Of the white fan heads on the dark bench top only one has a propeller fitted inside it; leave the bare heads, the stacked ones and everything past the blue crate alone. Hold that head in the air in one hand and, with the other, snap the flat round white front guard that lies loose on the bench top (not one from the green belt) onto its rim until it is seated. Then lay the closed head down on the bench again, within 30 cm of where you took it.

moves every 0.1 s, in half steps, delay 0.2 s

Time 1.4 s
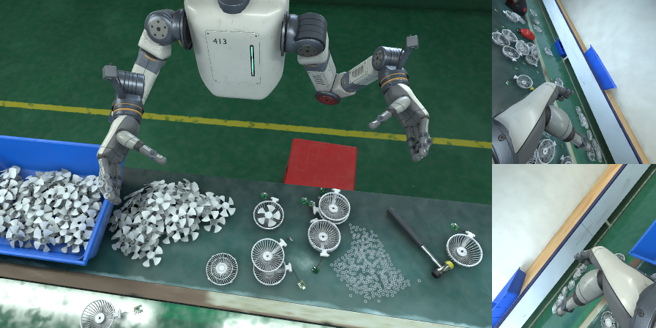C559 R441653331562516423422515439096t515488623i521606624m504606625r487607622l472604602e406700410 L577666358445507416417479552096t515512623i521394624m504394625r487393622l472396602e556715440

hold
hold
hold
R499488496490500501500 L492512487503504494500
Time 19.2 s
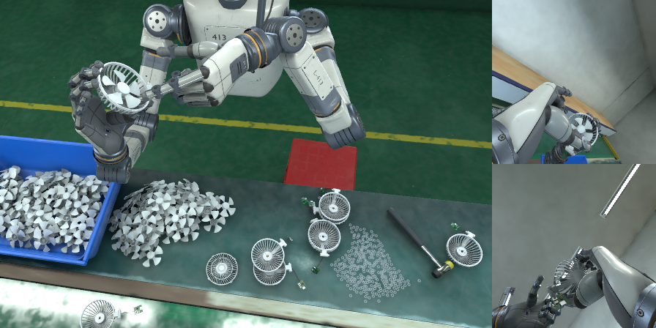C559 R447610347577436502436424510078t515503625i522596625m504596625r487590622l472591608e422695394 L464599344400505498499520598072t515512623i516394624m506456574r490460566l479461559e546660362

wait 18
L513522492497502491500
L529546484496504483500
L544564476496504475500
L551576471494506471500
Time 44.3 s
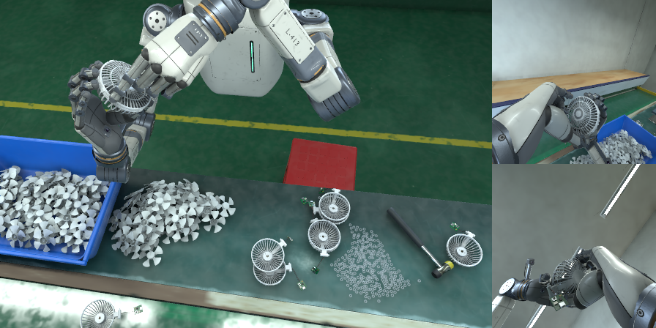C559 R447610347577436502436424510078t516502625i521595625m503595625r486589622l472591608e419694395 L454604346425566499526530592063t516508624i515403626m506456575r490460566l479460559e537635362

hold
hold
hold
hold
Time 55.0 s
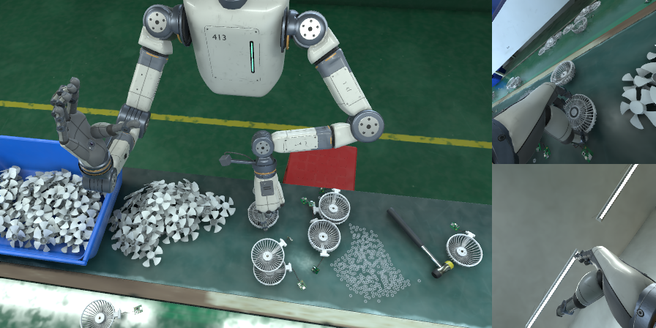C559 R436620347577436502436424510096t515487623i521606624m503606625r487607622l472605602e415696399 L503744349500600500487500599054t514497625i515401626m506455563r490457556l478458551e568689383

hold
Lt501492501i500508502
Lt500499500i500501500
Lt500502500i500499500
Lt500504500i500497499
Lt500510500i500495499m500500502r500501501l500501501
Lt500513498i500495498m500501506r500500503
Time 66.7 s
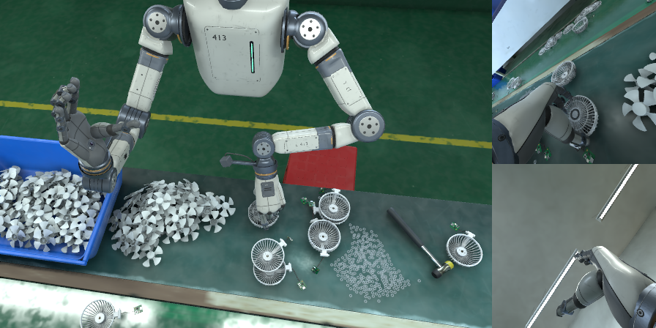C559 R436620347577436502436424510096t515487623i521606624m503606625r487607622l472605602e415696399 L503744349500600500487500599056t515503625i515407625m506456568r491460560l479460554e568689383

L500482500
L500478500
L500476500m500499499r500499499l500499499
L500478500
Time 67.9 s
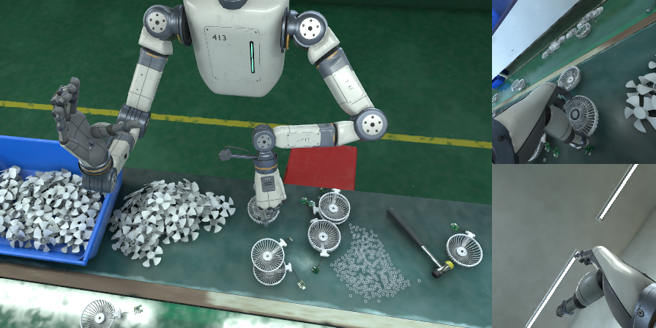C559 R436620347577436502436424510096t515487623i521606624m503606625r487607622l472605602e415696399 L504736348500600500487500599057t515503625i515407625m506455564r490458557l478458552e569686382

hold
hold
hold
L500510500
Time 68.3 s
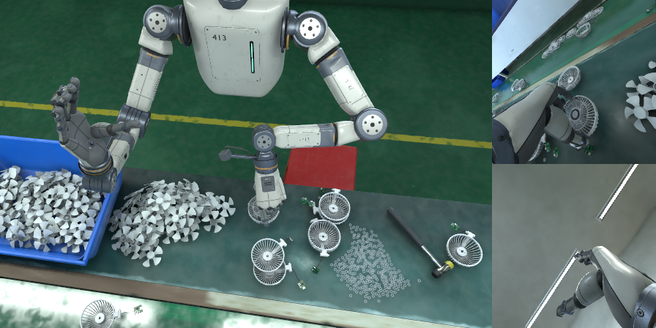C559 R436620347577436502436424510096t515487623i521606624m503606625r487607622l472605602e415696399 L504736349500600500487500599057t515503625i515407625m506455564r490458557l478458552e569686382

L500520500
L500526500
L500526500e498504502
L500520502e498502502
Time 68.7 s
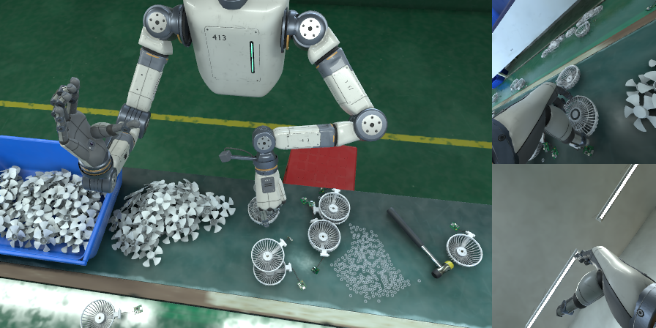C559 R436620347577436502436424510096t515487623i521606624m503606625r487607622l472605602e415696399 L504740348500600500486500599057t515503625i515407625m506455564r490458557l478458552e568688383

L500516500e498502502
L500512500
L500508500
L500504500
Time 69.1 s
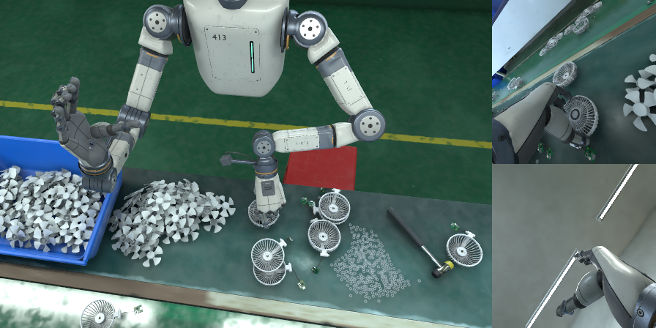C559 R436620347577436502436424510096t515487623i521606624m503606625r487607622l472605602e415696399 L504744349500600500487500599057t515503625i515407625m506455564r490458557l478458552e568688383

Lt500495501i500506501
Lt500498500i500502500
Lt500501500i500499500
Lt500503500i500497500
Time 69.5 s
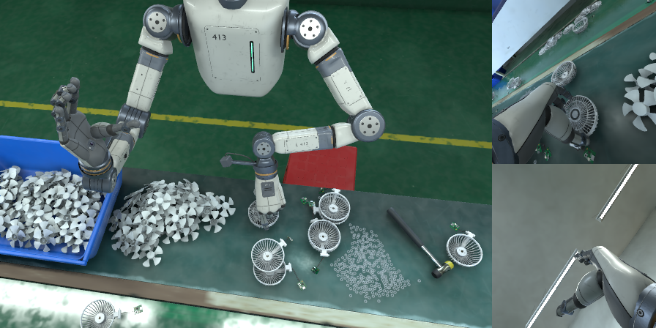C559 R436620347577436502436424510096t515487623i521606624m503606625r487607622l472605602e415696399 L504744348500600500487500599057t515503625i515407625m506455564r490458557l478458552e568688383

Lt500505500i500495500
Lt500507499i501487498m500501505r500500503l500500502
Li501490498m500501507r500500504l500502505
Lm500501507r500501503l500501504
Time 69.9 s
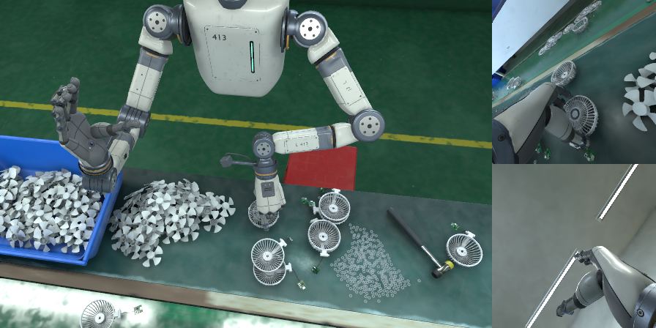C559 R436620347577436502436424510096t515487623i521606624m503606625r487607622l472605602e415696399 L504744349500600500487500599066t515509624i515400625m506456565r490458558l478458552e568688383

Li500499500m500500505r500500502
Lt500501500m500500504r500500502l500500502
Li500501501r500500502
Lr500500502
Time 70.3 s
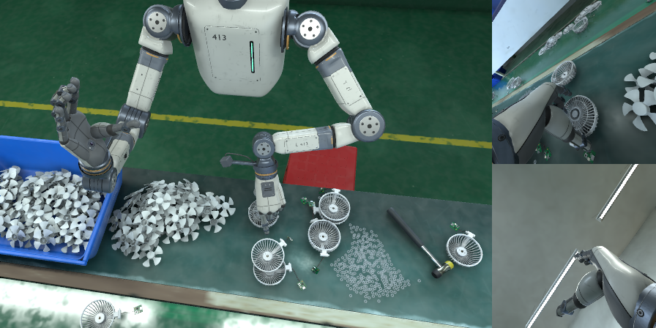C559 R436620347577436502436424510096t515487623i521606624m503606625r487607622l472605602e415696399 L504744349500600500487500599072t515512623i515393623m506457572r490459561l478460556e568688383

Lr500500502l501500501
Lr500500502l501500501
hold
Lr500501501l500501501
Lr500501501
hold
L500504500
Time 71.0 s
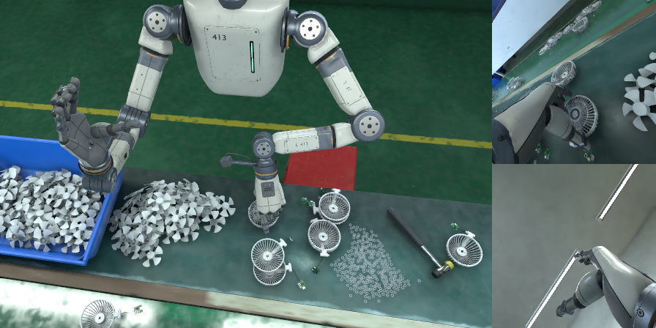C559 R436620347577436502436424510096t515487623i521606624m503606625r487607622l472605602e415696399 L504744349500600500487500599072t515512623i515394624m506456574r490460566l478461559e568688383

L500508502
L500510502
L500508502
hold
hold
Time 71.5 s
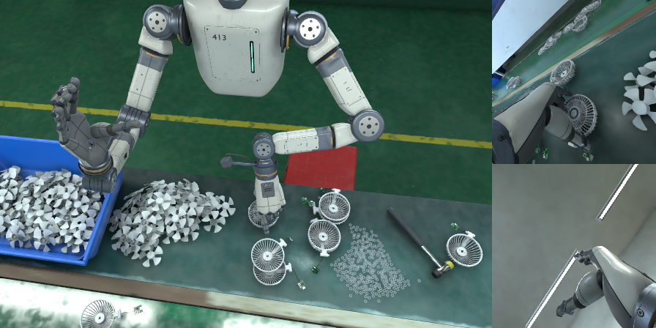C559 R436620347577436502436424510096t515487623i521606624m503606625r487607622l472605602e415696399 L504746349500600500487500599072t515512623i515394624m506456574r490460566l478461559e568689383

Lt500496501i500504501
hold
Lt500495501i500508501
Lt500493501i500508501
hold
Lt500495500i500506500
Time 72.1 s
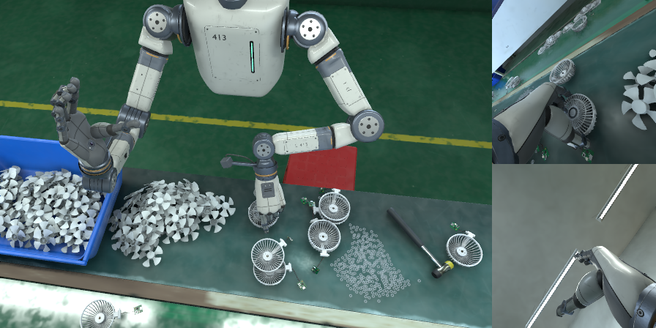C559 R436620347577436502436424510096t515487623i521606624m503606625r487607622l472605602e415696399 L504746349500600500487500599062t515506624i515403625m506456574r490460566l478461559e568689384

Lt499500500i500502500
Lt500492501i500509501m500500499r500500499l501500499
Lt500483502i500516501m500500497r500500497l501500497
Lt501477502i500521501
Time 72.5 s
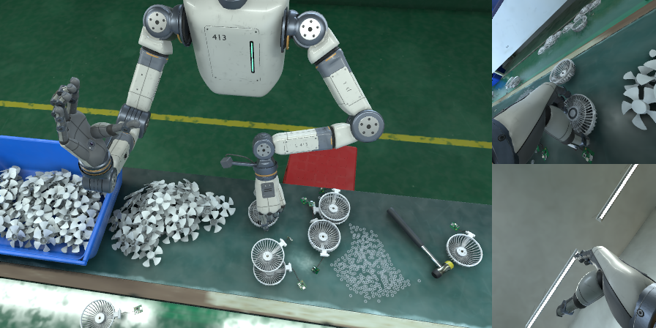C559 R436620347577436502436424510096t515487623i521606624m503606625r487607622l472605602e415696399 L504746349500600500487500599057t515504624i515406625m506456574r490460565l479461559e568689384

Li501520501m500500497r500500497
Lt501478501i501522501m500500497r500500497l501499498
Lm500500497l501499498
Li501522500m500500497r500500497l501499498
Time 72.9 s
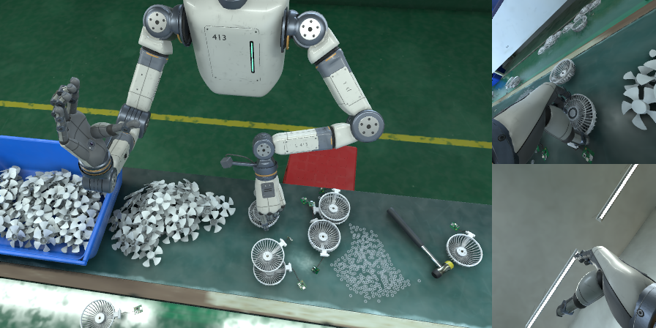C559 R436620347577436502436424510096t515487623i521606624m503606625r487607622l472605602e415696399 L504746349500600500487500599055t515502625i515407626m506456570r490460562l479461556e568689384

Lm500500497r500500497l500500498
L500498500
L500488500m500500497r500499497l500500498
L500472498
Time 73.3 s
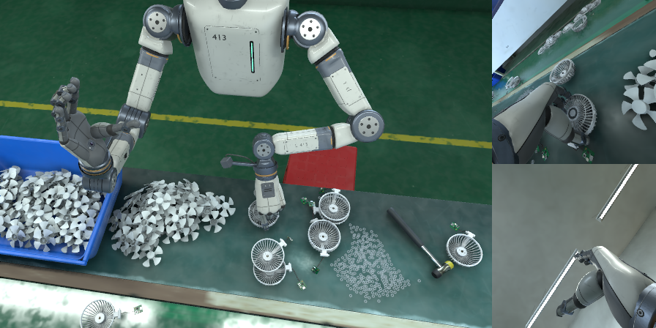C559 R436620347577436502436424510096t515487623i521606624m503606625r487607622l472605602e415696399 L504746349500600500487500599056t515502625i515407626m506456566r490460559l479460553e568689384

L499456496
L497444491t500478501m500499498r499499499l500499499
L496432487
L494424485497502504500e503468480
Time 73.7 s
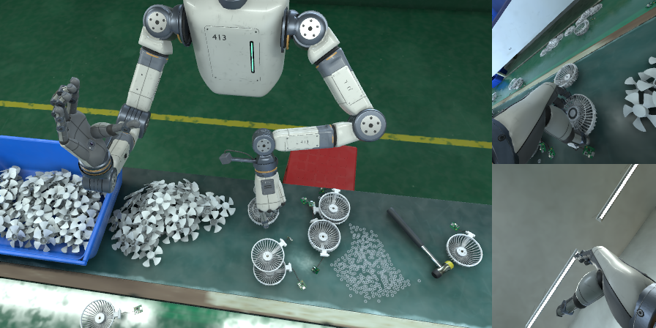C559 R436620347577436502436424510096t515487623i521606624m503606625r487607622l472605602e415696399 L503737348500600500487500599056t515502625i515407626m506456564r490459557l479460552e568687382

L489418482497506510500r500498499l500499499
L481410477496510516500
L475408476493514521500
L472406474492516527500
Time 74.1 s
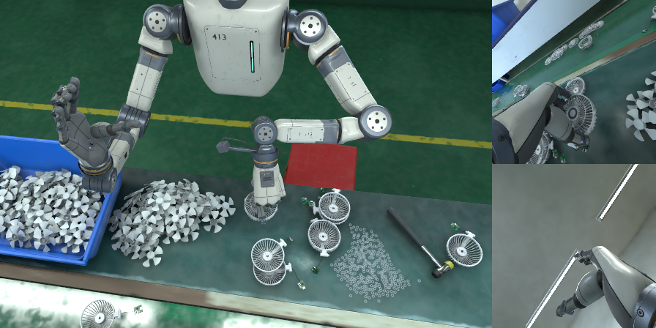C559 R436620347577436502436424510096t515487623i521606624m503606625r487607622l472605602e415696399 L500717343491600498492502600056t515502625i515407626m506455563r490457556l478458551e569680378

L470406473492516529500
L470404471492518529500e515468496
L470406473490518527500e511466494
L469406475490514527500
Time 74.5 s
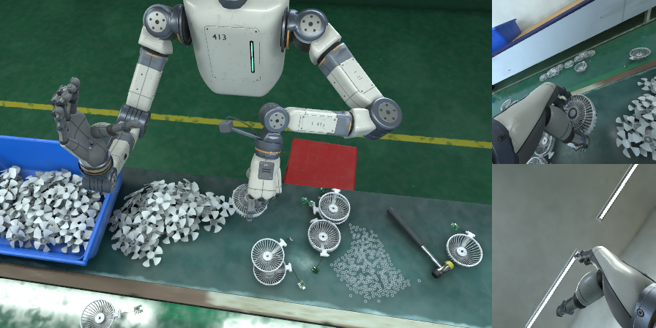C559 R436620347577436502436424510096t515487623i521606624m503606625r487607622l472605602e415696399 L492696337470595494504508600056t515502625i515407626m506455563r490457556l478458551e572673377

L468402481492514525500
L470402487495514521500
L469404491495512519500
L469400493493510519500
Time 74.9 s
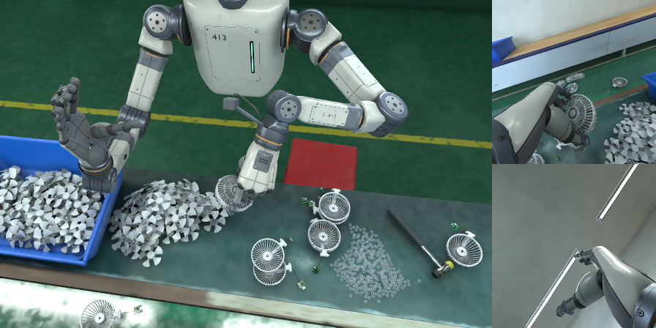C559 R436620347577436502436424510096t515487623i521606624m503606625r487607622l472605602e415696399 L485674333453588493513514598056t515502625i515407626m506455563r490457556l478458551e572667374

L468402495493510517500
L471404494493510517500
L471402494495510518500e475464480
L470402496495510518500e474458482
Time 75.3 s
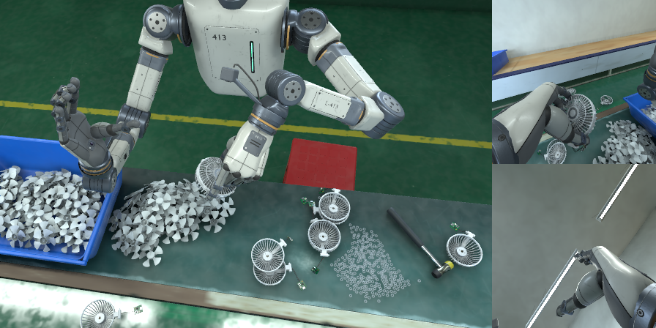C559 R436620347577436502436424510096t515487623i521606624m503606625r487607622l472605602e415696399 L478653332441581493518521596056t515502625i515407626m506455563r490457556l478458551e566661369

L470402498493510517500e466466481
L469404502493508517500e466464483
L472404514496508516500
L474404526496508514500
